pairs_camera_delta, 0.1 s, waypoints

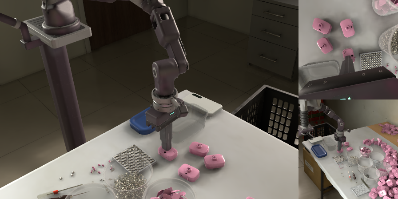R 52 136 1001, 6 83 56, -71 43 -56, 0. Camera 710, -6 -83 -56

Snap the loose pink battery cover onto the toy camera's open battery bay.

position x=+2 y=+9 z=+4 rotation rx=-0.1 ry=+0.1 rz=-0.2
